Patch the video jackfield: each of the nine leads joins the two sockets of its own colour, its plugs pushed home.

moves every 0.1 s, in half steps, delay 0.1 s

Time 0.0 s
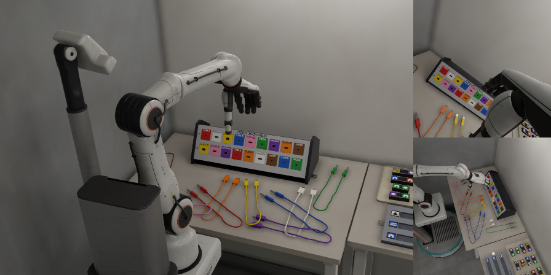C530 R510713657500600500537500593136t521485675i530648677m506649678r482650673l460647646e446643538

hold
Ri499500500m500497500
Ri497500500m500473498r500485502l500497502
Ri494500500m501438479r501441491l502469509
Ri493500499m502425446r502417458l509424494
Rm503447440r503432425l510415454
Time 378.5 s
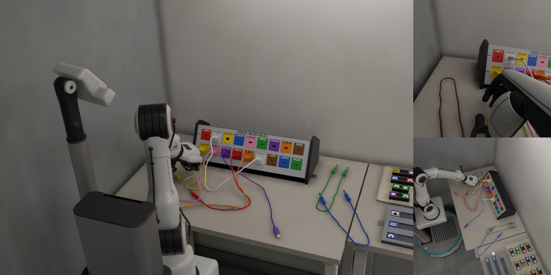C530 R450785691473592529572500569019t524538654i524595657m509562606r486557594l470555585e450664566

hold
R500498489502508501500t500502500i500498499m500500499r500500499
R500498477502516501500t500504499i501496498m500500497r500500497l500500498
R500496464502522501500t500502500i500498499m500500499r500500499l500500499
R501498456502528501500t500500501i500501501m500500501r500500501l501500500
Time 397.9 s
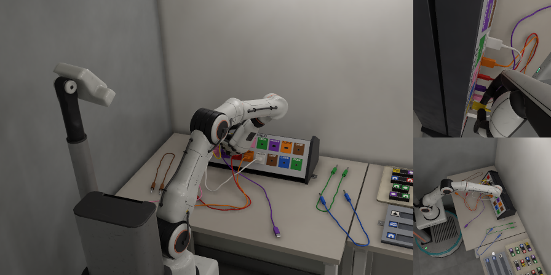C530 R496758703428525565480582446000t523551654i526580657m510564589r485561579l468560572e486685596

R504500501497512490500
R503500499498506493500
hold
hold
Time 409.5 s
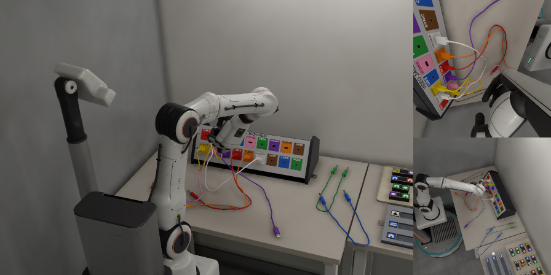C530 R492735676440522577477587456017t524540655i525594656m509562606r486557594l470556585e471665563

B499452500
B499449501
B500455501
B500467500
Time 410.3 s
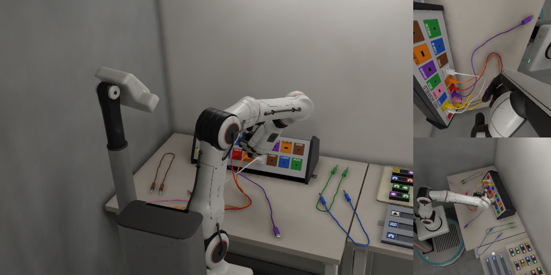C530 R518735666439522576476587457017t524540655i525594656m509562606r486557594l470556585e494665553

hold
R497500497502494494500
R492500497507488487500
R485500499511480476500
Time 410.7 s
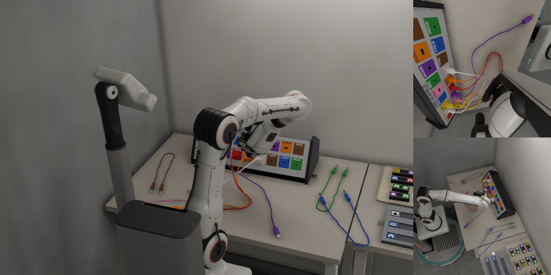C530 R517735666439522576479588457017t524540655i525594656m509562606r486557594l470556585e493665553

R480502497514470465500
R472502496519460458500
R470502496523454453500
R469502498521452452500
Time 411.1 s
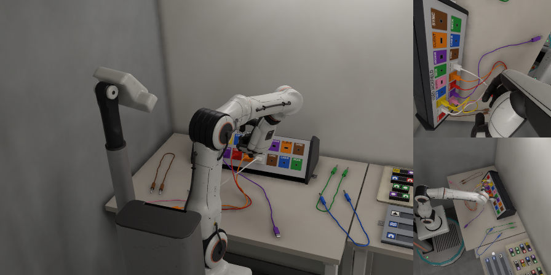C530 R512736665429530564510594466017t524540655i525594656m509562606r486557594l470556585e490664551

R467502497522450450500
R465502496522450455500
R461502495522446457500
R459504496519446458500
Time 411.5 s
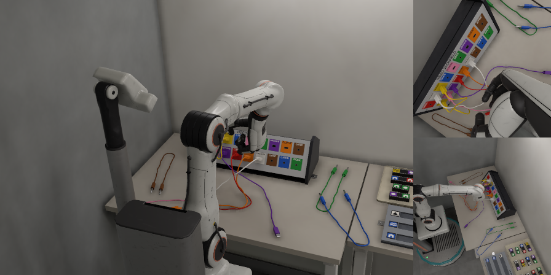C530 R504738663423548541551586495017t524540655i525594656m509562606r486557594l470556585e484663546

R457506496520446460500
R455508495520444460500
R451510494520442462500
R446512492521442465500
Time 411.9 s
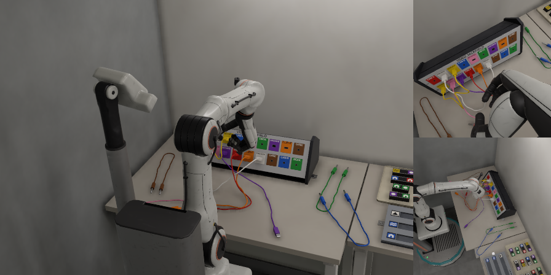C530 R494741661430570514569561539017t524540655i525594656m509562606r486557594l470556585e479662538

R444514491520442467500
R436516488521440469500
R431522486522440474500
R419528482523438476500
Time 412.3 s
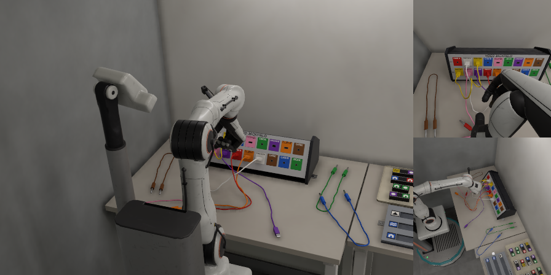C530 R481745658447585497553536577017t524540655i525594656m509562606r486557594l470556585e477662531

R412532480522440480500
R402540476522442486500
R399544475522446493500
R395550474521454501500
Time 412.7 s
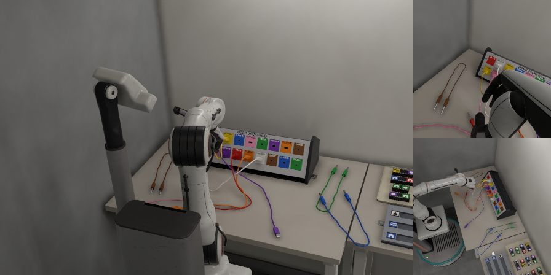C530 R465753654463592491521517596017t524540655i525594656m509562606r486557594l470556585e478662527

R395552472517464506500
R397554472513474511500
R399556473509480516500
R401560474505486515500
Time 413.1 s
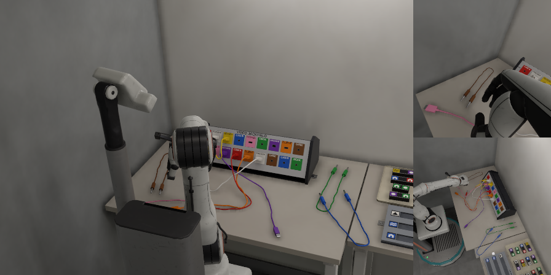C530 R442764648465594493491504599017t524540655i525594656m509562606r486557594l470556585e479662527

R400562476504488514500
R411556477503490510500
R424548480501492504500
R448532484501494503500
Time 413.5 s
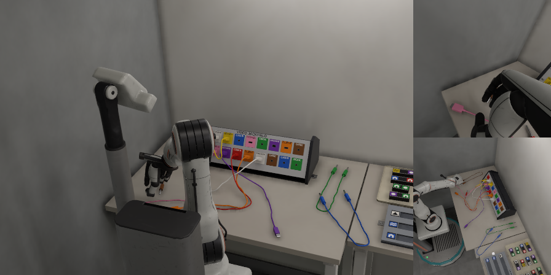C530 R420778643461591491479500598017t524540655i525594656m509562606r486557594l470556585e479662535

R467520491
R485508495
R496500499499500502500
hold
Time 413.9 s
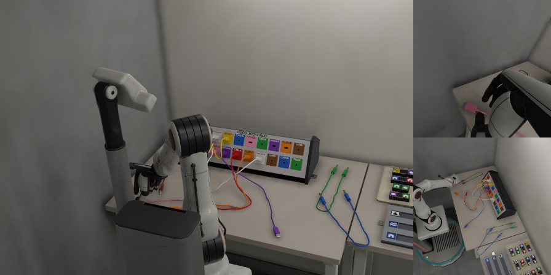C530 R412783641461591491476500597017t524540655i525594656m509562606r486557594l470556585e477662540

hold
hold
hold
R502498501
hold
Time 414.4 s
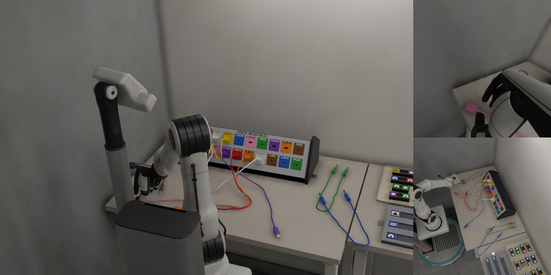C530 R412783641460591490476500597017t524540655i525594656m509562606r486557594l470556585e477662540

hold
hold
R496502501
R487506502500502500500
R474516501502504501500
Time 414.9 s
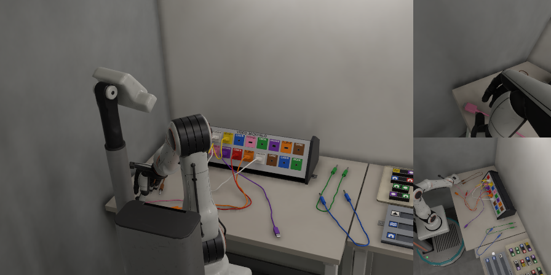C530 R412783641460591490476500597017t524540655i525594656m509562606r486557594l470556585e477662541

R468524501502506501500
R477534500500504500500
R492536499
R501530498
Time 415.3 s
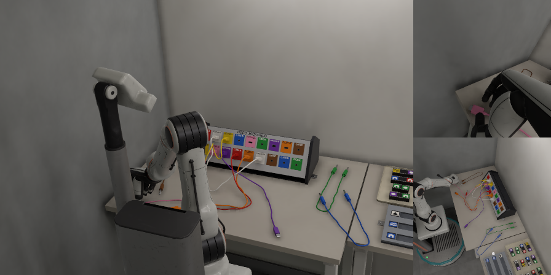C530 R405789642460591492479500598017t524540655i525594656m509562606r486557594l470556585e474663546

R503518499
R503508499
Rt499499500
Rt499503499i500496499m500500497r500500497l501500498
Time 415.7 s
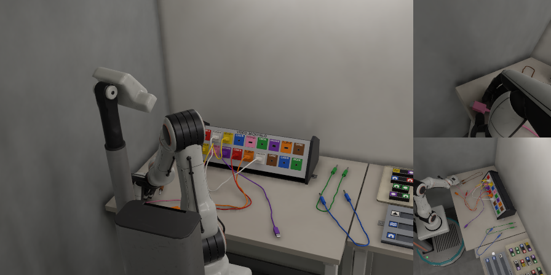C530 R405793642460591492479499598016t525540654i525593656m509562606r486557594l470556585e472663550

Rt500507498i501492497m500499495r500500496l501500496
Rt500509498i501490497r500500496
Rt500508498i501492498m500500495r500500496l501501496
Rt500506499i501494499m500500495r500500496l501501496
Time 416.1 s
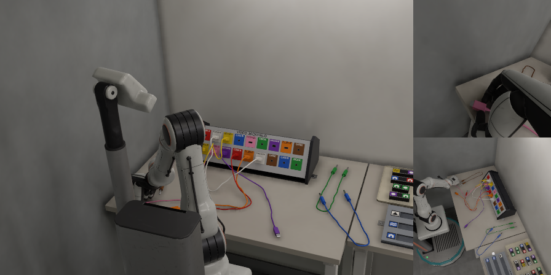C530 R405794642460591492479499598007t526546652i526586654m509561601r486557590l470556581e472663550

Rt500506499m500500496r500500496
Rt500507499i501493498m500500496r500501496l500501497
Rt500507498m500500496r500501496l500501497
Rt500508498i501492498m500500496r499501496l500501497
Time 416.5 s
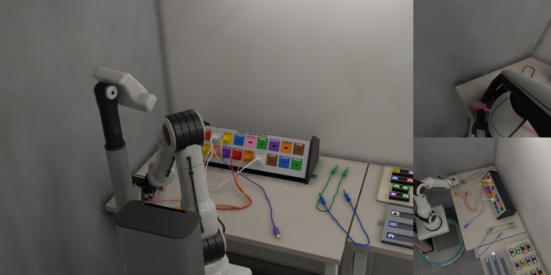C530 R405793642460591492479499598004t526547653i526585655m509561595r486558585l470557576e472663550

Rm500501497r499501496l500501497
Rm500501497
Rt500510497i502490496m500502498r500502498l500501499
R501496498t500514495i502487494
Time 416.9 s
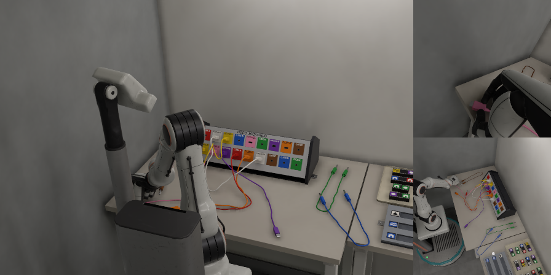C530 R405793642460591492479499598005t526547653i525585655m509562591r486558581l469559573e472663550

R501490498r500502499
R502478501500502500500m500501499l500500499
R508468503499502502500t501509497i502490496r499502499l500501499
R523460506496506505500t501506498i501493497
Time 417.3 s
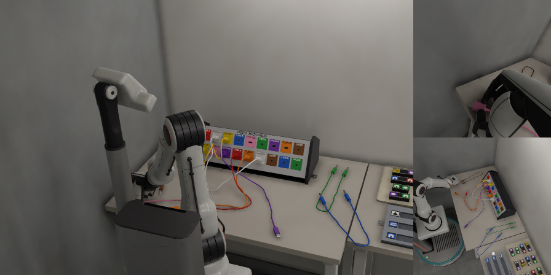C530 R406790642460591492480499598005t525548654i525585656m509564589r486561579l469559572e474663547

R540456512494510506500
R560456521492512506500t501508497i502491496
R579458528490512505500t501510496i502490495l501499500
R589458529489510500500t501511495i502488494
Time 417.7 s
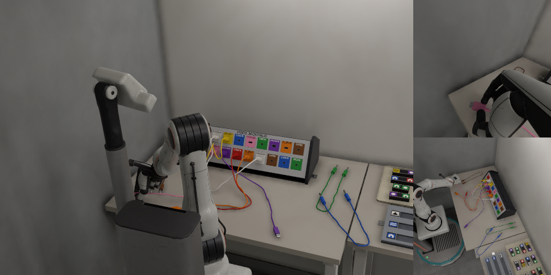C530 R416781646455589491487503599005t525548654i526585656m509564589r485562579l468560572e477662540

R589458529489506494500t501513495i502487494
R589456529489504488500t502515494i503485492
R591456532487506483500
R592454532485508478500
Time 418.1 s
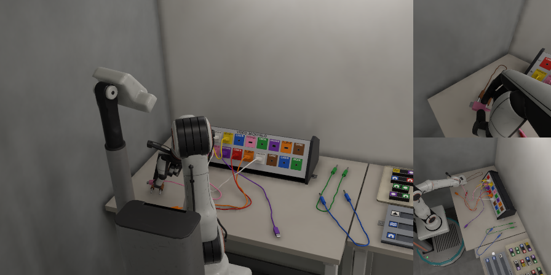C530 R432773651457590487492510599005t525548654i525585656m509564589r485562579l469559572e478662538

R596452534481514474500
R604450536480522472500
R607452540476534471500
R607454540474544472500
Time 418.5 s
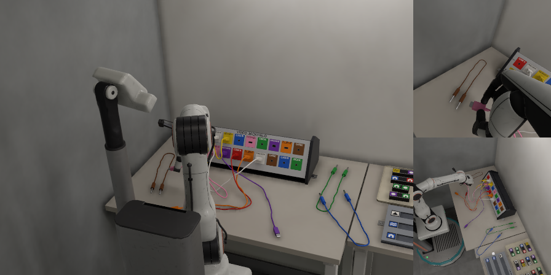C530 R457761659472594479510525596005t525548654i525585656m509564589r485562579l469559572e478662543

R608456538476554472500
R604462535478560471500
R597468532480566472500
R591476532482570473500
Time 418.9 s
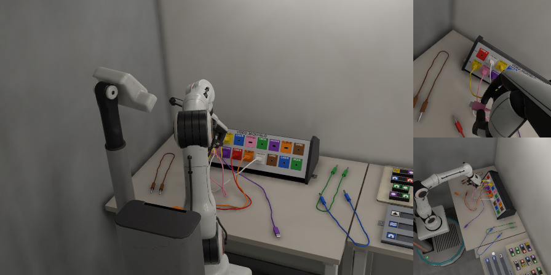C530 R478753666478594473549534581005t525548654i525585656m509564589r485562579l469559572e479663552

R584484527487572472500
R578490525490572473500
R571496521495572473500
R565502519497572473500
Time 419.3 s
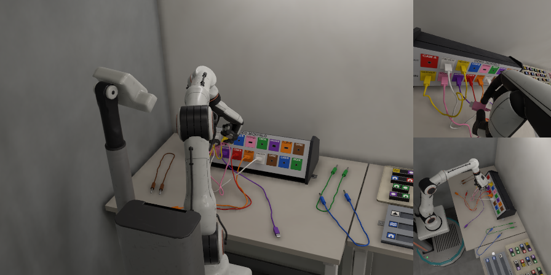C530 R499749674482596477591525532005t525548654i525585656m509564589r485562579l469559572e480670572

R559508519499570472500
R553516517501568473500
R543520515502558477500
R535520516502544482500
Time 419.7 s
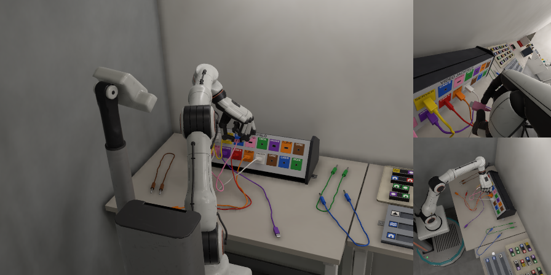C530 R511751678490598486599508485005t525548654i525585656m509564589r485562579l469559572e480676584

R524518515502528488500
R513514511500514494500
R507506505499506497500
hold
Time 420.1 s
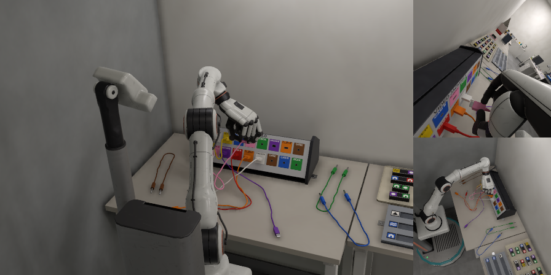C530 R517754682496599489592499462005t525548654i525585656m509564589r485562579l469559572e482683594

Rt501512495i502487493
Rt501507498i502491496r500500499l500501500
Rt500506498i501493496
Rl501500500
